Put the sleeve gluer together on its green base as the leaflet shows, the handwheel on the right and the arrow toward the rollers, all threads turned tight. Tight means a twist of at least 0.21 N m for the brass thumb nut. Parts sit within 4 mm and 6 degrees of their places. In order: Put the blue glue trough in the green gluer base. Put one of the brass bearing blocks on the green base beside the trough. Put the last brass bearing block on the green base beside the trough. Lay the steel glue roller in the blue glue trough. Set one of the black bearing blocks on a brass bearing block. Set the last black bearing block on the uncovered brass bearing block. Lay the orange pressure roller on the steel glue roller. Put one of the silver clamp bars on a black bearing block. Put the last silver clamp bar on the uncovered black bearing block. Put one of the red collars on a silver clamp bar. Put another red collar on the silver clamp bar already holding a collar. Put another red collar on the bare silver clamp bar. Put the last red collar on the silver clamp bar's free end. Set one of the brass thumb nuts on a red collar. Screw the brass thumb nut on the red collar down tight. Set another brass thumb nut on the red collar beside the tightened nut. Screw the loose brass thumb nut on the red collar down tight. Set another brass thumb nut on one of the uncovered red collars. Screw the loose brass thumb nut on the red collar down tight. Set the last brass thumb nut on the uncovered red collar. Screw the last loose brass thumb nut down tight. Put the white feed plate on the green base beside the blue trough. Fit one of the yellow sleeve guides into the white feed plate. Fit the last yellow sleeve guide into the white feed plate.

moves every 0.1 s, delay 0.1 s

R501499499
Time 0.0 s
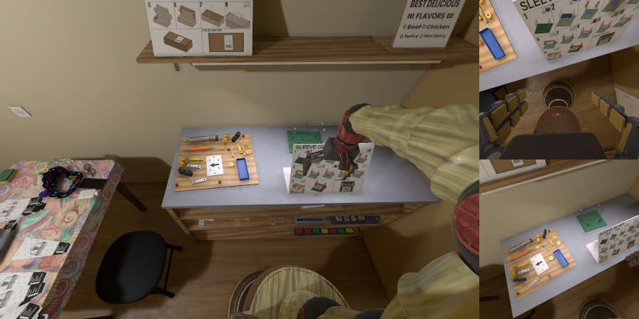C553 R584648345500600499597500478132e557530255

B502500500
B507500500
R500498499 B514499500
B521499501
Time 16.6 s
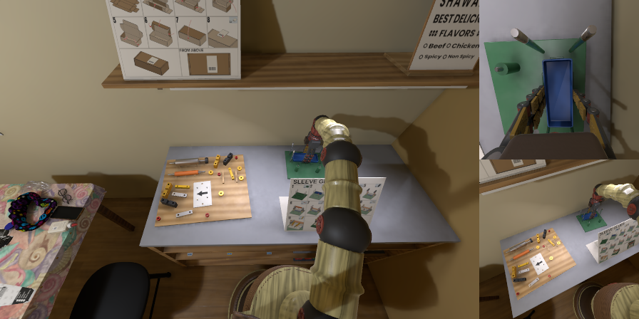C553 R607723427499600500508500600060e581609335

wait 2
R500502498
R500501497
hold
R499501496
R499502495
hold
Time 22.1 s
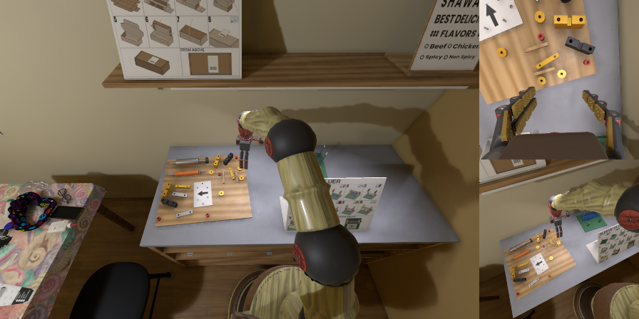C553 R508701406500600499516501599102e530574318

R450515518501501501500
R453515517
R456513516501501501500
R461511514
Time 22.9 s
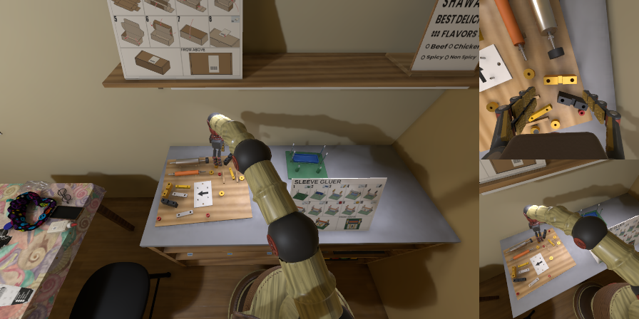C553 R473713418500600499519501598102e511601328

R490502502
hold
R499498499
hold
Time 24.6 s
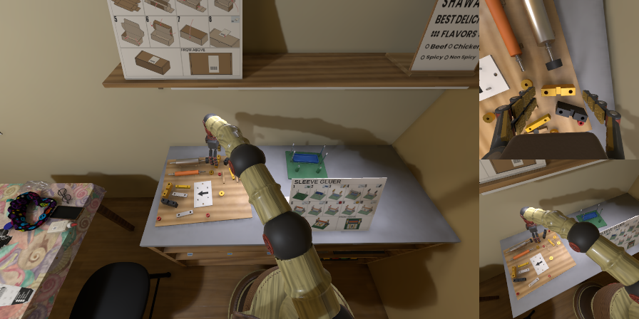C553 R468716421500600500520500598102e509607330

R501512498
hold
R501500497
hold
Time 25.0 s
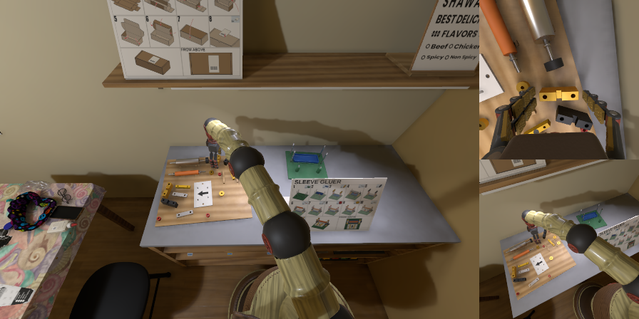C553 R468722420500600500520500598102e508611330

R501498498500500500460
R501498499500500500460
R501498499500500500460
hold
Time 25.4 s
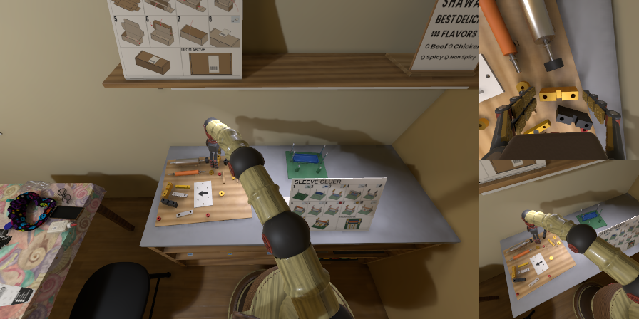C553 R468722420500600500520500598102e508611330

R501498498501500500460
R501497498501500500460
R501497498500500500460
R501497498500500500490
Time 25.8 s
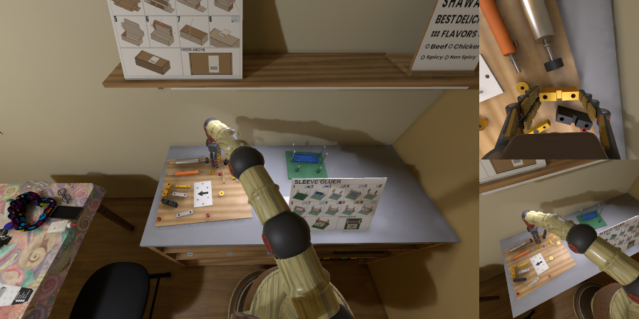C553 R468722420500600500520500598084e508610330

R501497498500500500490
R501497498500500500490
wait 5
R501485498
R501473498
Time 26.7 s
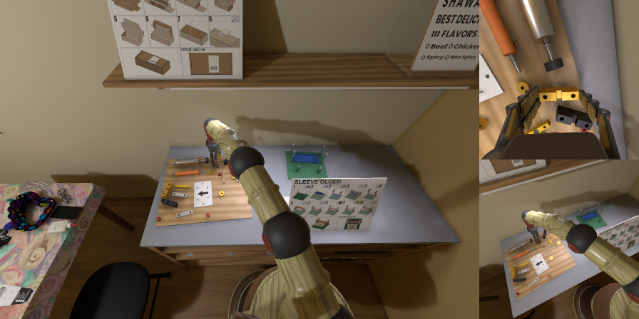C553 R468722420500600500520500598084e508610330

R501459499
R503456497
R510460496
R519469493
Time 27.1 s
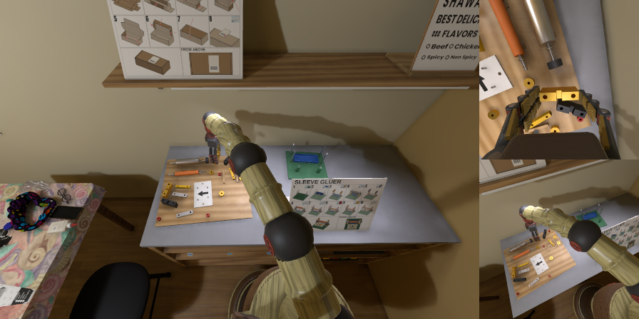C553 R469709420500600500520500598084e509602328

R531479490500499500500
R540483488
R548484485500499501500
R553484484
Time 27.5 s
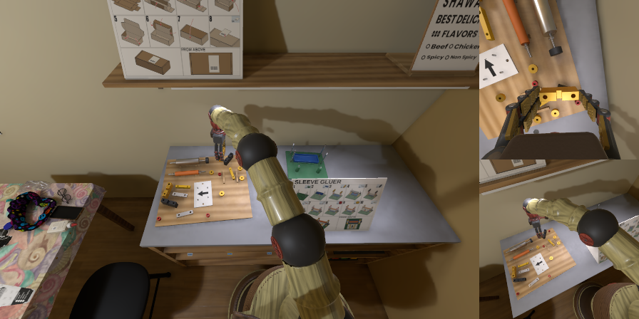C553 R479700417500600500519500598084e516590324

R555484483500499500500
R555485483500498499500
R555484484
R555484484500499500500
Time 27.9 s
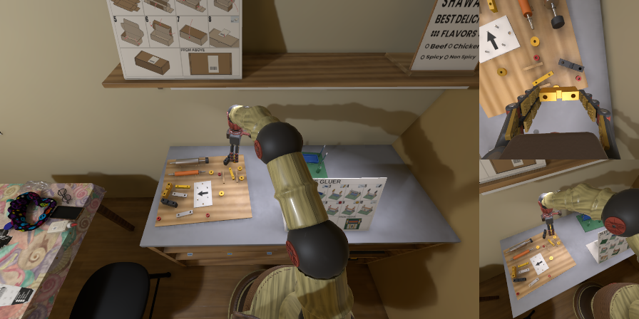C553 R500695411499600501517499599084e527576319

R556485484500499500500
R556486485500499500500
R557486489500499500500
R557487492500499500500
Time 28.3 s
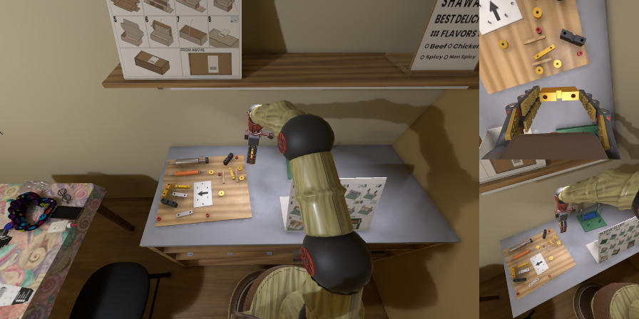C553 R522690405498600501516499599084e538566313

R558489496500499500500
R558491500500499500500
R558493504501499499500
R558494508501499499500
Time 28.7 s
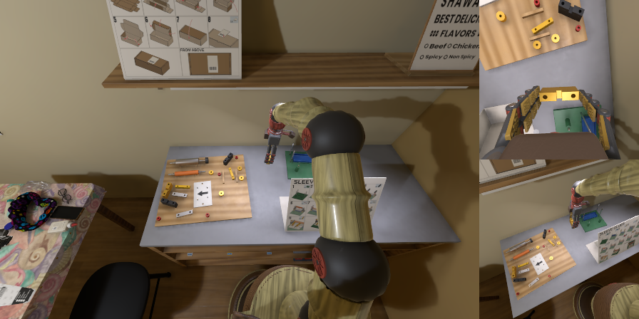C553 R545687404497600502514499599084e549563311

R557495511501498500500
R557496513
R557497514
R556497514501499499500
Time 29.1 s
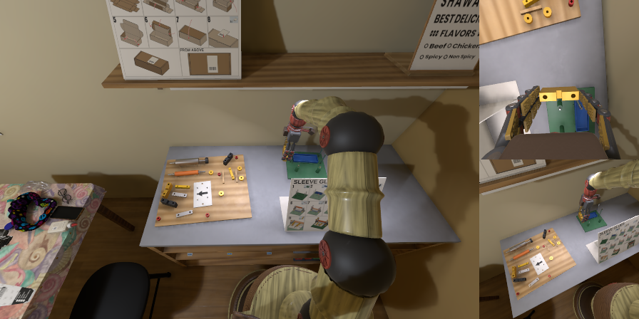C553 R568686408496600502512498599084e560565313

R556496514
R556497514501499500500
R556497514501499500500
R556497514501499500500
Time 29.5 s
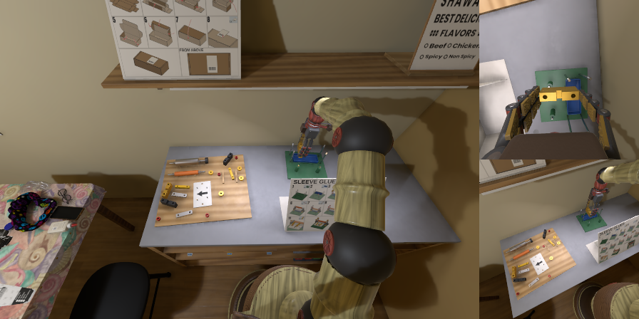C553 R591686414496600502510498599084e571572318

R554497513501499500500
R551497513501499500500
R545497511
R538497509501499499500
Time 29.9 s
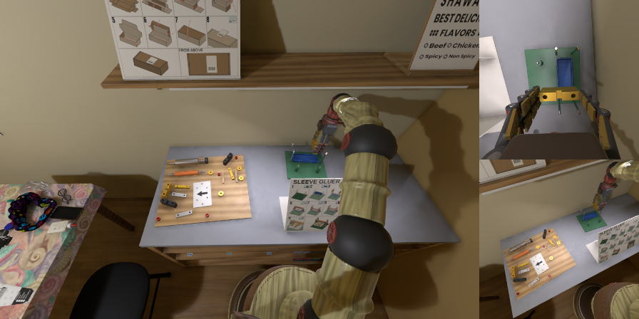C553 R613686420495600503509498600084e582583322

R531496507
R524496505
R517497503501500500500
R511497502
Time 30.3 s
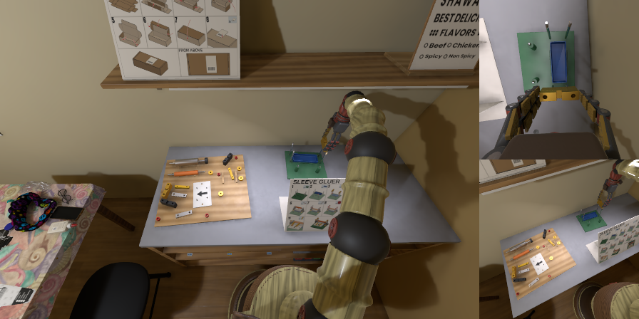C553 R626686423496600503508497600084e589592325

R505497500
R501497499
hold
hold
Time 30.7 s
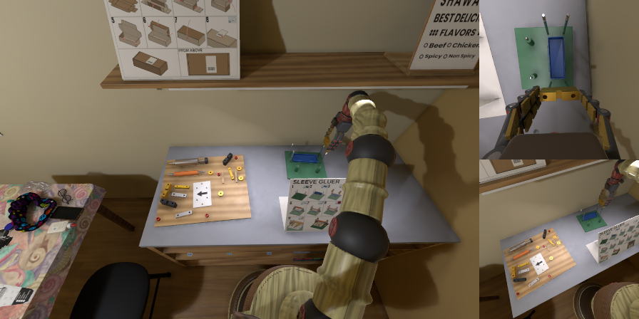C553 R629686424495600504508497600084e590594326

hold
hold
R497497498
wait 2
R499497498
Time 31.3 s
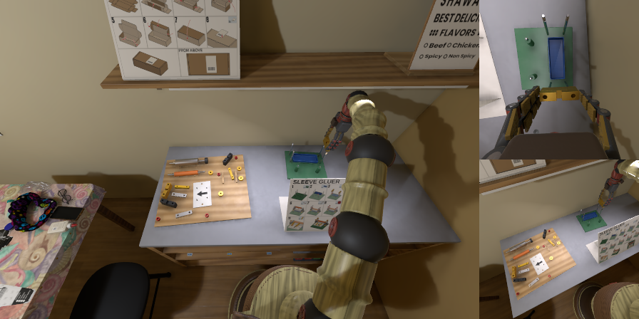C553 R629686424496600504508497600084e590594326

hold
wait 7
R503501498
R506505498
R505508498501500500500
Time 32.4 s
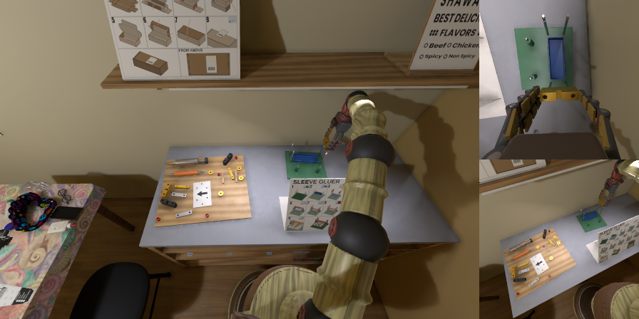C553 R629687424496600504508497600084e591594326

R502506499
R499504498
R498504498
R498505498
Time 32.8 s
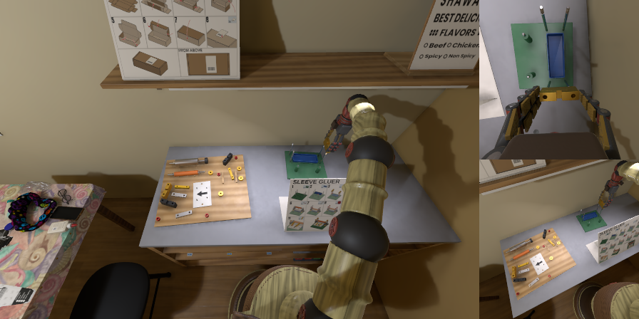C553 R631691424495600504508496600084e591596326

R499505498
R499502498
hold
hold
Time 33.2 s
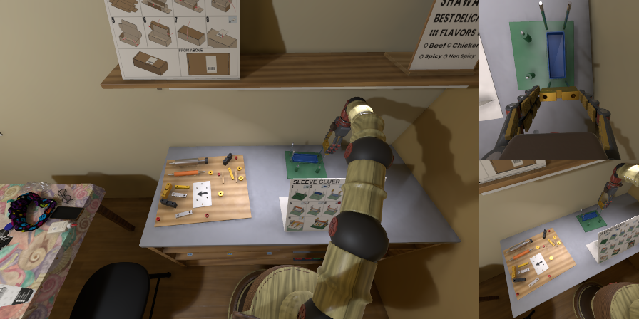C553 R631694424495600504508496600084e592597326

R500499497
R501504497
R500508498499500499500
R498510499497500498500
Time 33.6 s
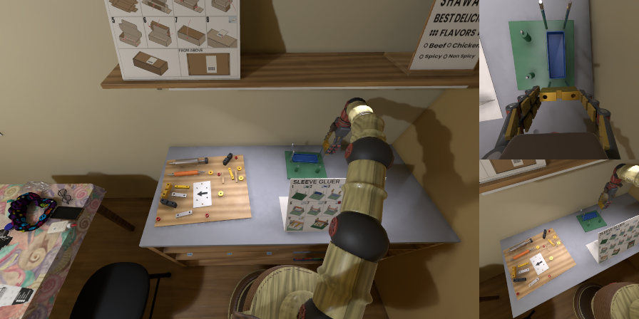C553 R631695424496600505508496600084e592597326

R498511499497500497500
R498513500497500497500
R499513499
R499516499
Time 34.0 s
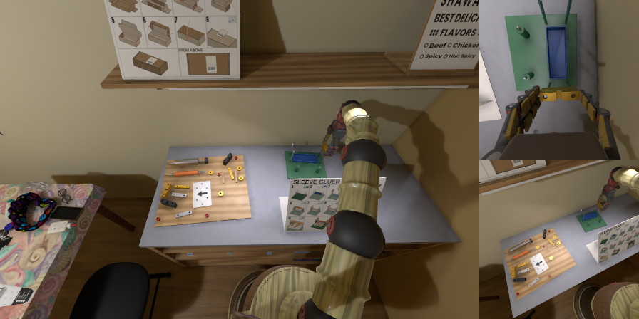C553 R631700424499600501508500600084e591603329

R499518498
R499522498
R499524498
R499524498
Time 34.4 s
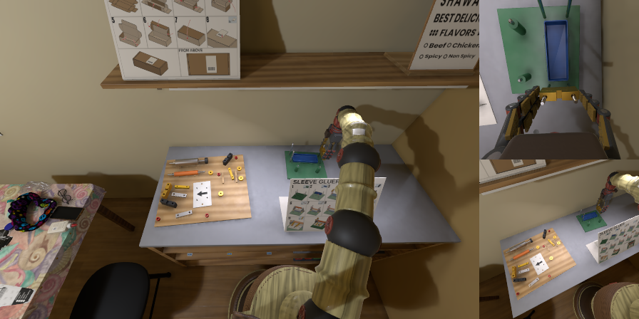C553 R631709425499600500508500600084e591608331

R499520498
R499516498
R499510499
R499507498
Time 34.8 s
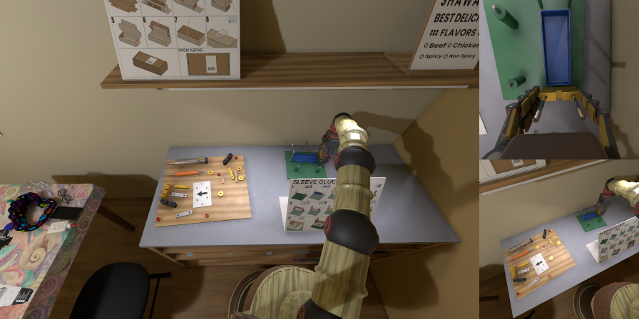C553 R630719424499600500508500600084e592613331

hold
hold
R499501498500500500510
hold
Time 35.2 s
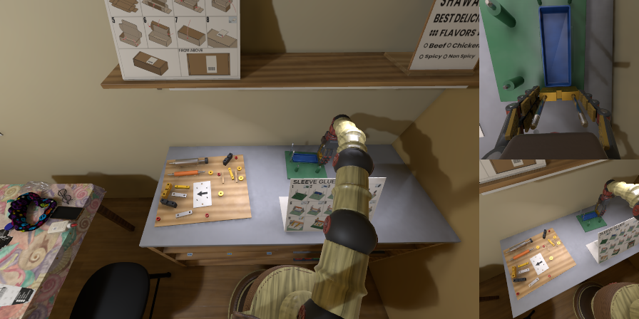C553 R631721425499600500508500600084e592615332

hold
hold
hold
hold
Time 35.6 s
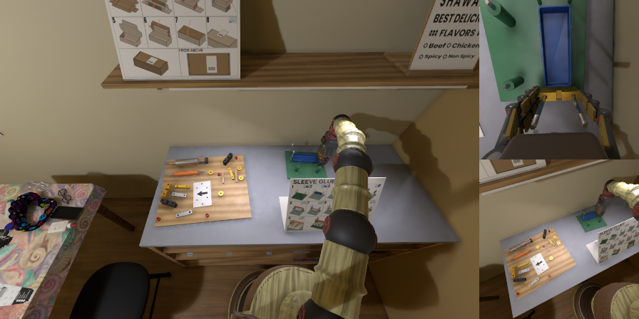C553 R631721425499600500508500600086e592616333

hold
hold
hold
hold
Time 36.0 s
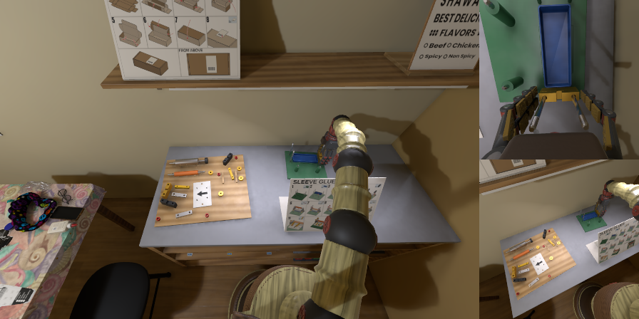C553 R631721425499600500508500600094e592616332

R499486498
R499472498
R499459499
R499456498
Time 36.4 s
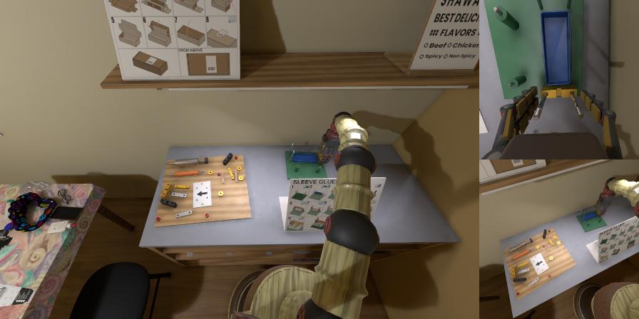C553 R630715424499600500508500600094e592612331

R499455498
R498456498
R496461497
R492467496500500500460
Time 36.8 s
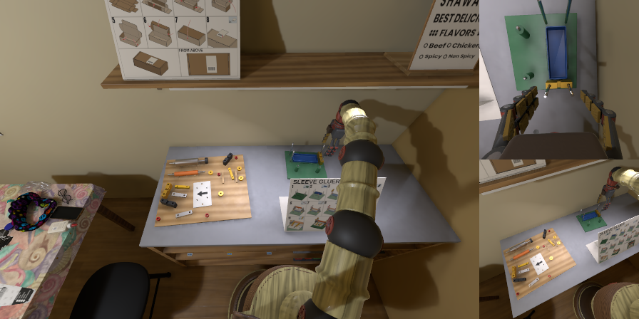C553 R630698425499600500508500600094e591603330

R483477494500503500460
R472486492500506500460
R459494489499509501500
R450497487500510501460
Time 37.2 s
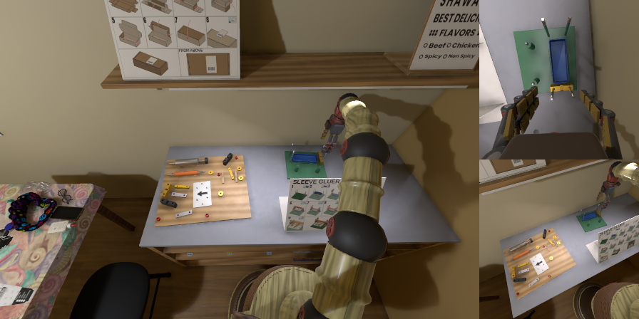C553 R622690423499600500513500599090e587593327

R444499485500511500460
R443498484500511500460
R442498484499512500500
R442498484499512501500
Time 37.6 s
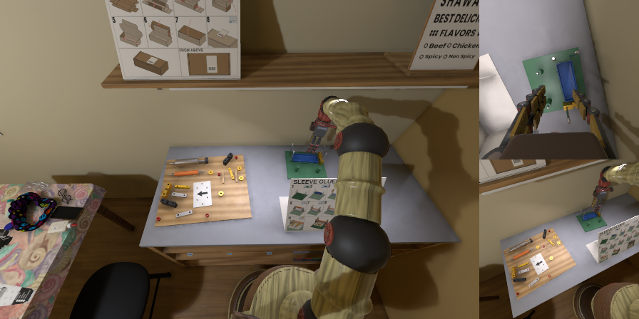C553 R600690418500600501529500596056e576580322

R442499485499512501500
R443498485500511501500
R443498484500511501500
R443498484500512501500
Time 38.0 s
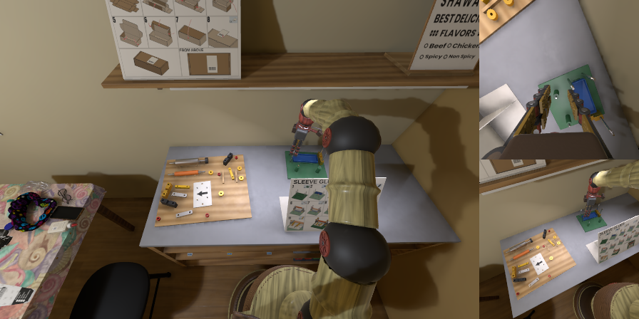C553 R577690412500600500544500590038e564572318

R443499484500512501500
R443500484499512501500
R444501485499512501500
R444501485500512501500
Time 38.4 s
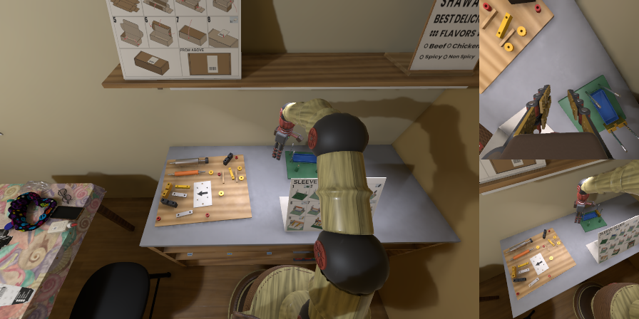C553 R553690406500600500559500581038e553567314

R444502484500511501500
R443503484500511501500
R443505485500512501500
R444505485500512501500
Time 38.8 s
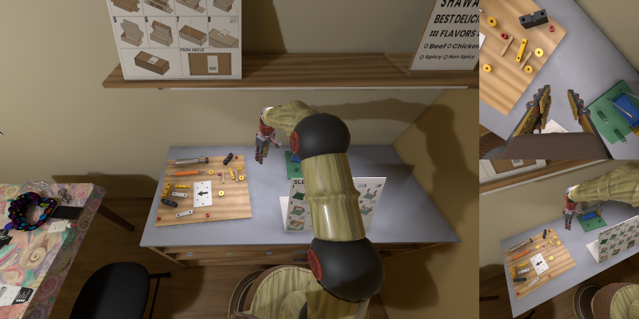C553 R530692401500600500572500570038e543565312

R444506485500512501500
R444507484500512501500
R444508484500512501500
R444507485500511501500
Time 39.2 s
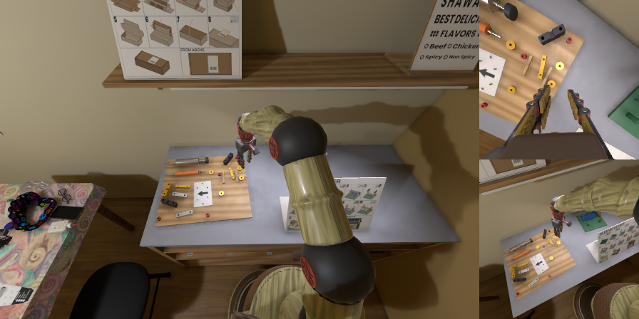C553 R507695395500600500583500556038e532565310

R444507485500511501500
R444507485500512501500
R444508484500512501500
R444507485500511501500
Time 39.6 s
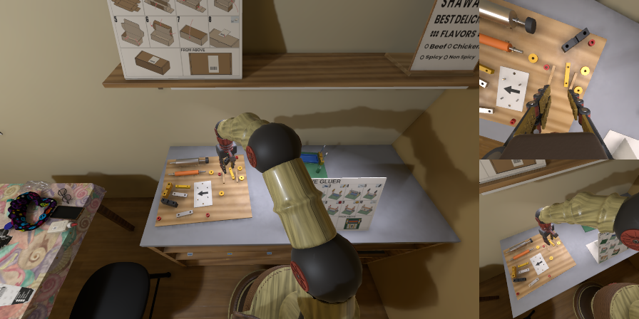C553 R484699390501600500591499542038e520568309

R444508484500511501500
R444507485500512501500
R444507484500512501500
R444506485500512501500
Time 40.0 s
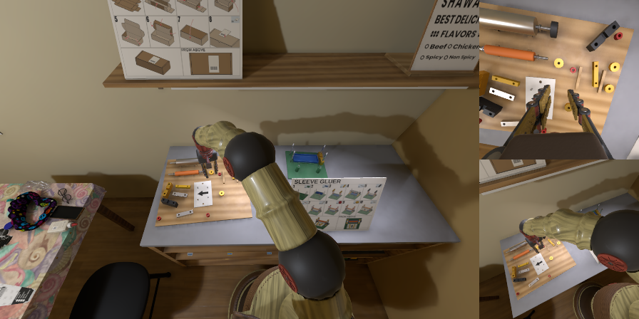C553 R461703384501600500597499526038e508574308

R444507485500512501500
R445507485500511501500
R445508484500511501500
R444507484500512501500
